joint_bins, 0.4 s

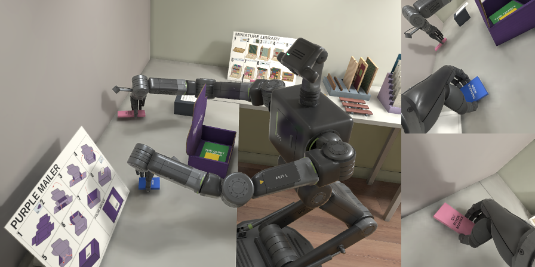R joints 78 46 -54 61 28 -102 90, 600 -539 819, 0 -2 -100, 0 -100 2, 41, tips 15 14 124, 21 70 125, 4 70 125, -13 69 121, -28 84 109. L joints 84 2 -55 43 89 -85 -68, 603 -37 818, 0 -2 -100, 21 98 -2, 51, tips 15 -11 124, 21 -77 125, 4 -78 125, -13 -76 122, -27 -74 109. Torso joints 181. Base. Camera 734 878 1658, -27 -79 -56, -96 26 9

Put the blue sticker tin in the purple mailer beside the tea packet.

129 129 129 130 128 126 127 69 128 128 128 128 128 128 128 128 128 128 128 128 128 127 128 132 130 120 130 136 130 130 96 128 128 128 128 128 128 128 128 128 128 128 128 128 128 128 127 128 128 128
